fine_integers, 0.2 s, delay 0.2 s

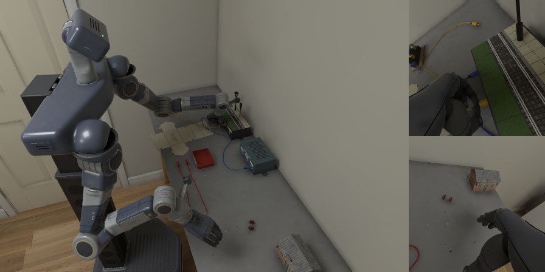R 377 -283 125, 3 27 -96, 90 -42 -9, 96, tips 15 -12 123, 21 106 124, 4 106 125, -13 107 122, -28 104 102. L 509 408 25, 13 -16 -98, 39 -90 20, 0, tips 15 -39 107, 19 -53 108, 6 -45 63, -10 -43 56, -22 -42 51. Base. Camera 354 -824 1020, 4 76 -65, 100 -7 -1
37717,-28286,12497,-24629,-15548,-2562,9600,1499,-1205,12306,2110,10567,12423,397,10635,12532,-1253,10671,12162,-2814,10438,10222,50859,40846,2456,28911,6030,1443,0,1505,-3880,10665,1890,-5276,10833,607,-4525,6317,-1041,-4267,5613,-2194,-4171,5136,0,0,0

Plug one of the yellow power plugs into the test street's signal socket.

37729,-28275,12490,-24631,-15541,-2528,9600,1492,-1200,12307,2113,10562,12425,393,10631,12533,-1256,10666,12164,-2815,10434,10224,51746,41037,2627,28913,5932,1566,0,2084,-6065,9068,2415,-3135,9196,605,-4526,6228,-1063,-4243,5617,-2153,-4168,5128,8,0,-3
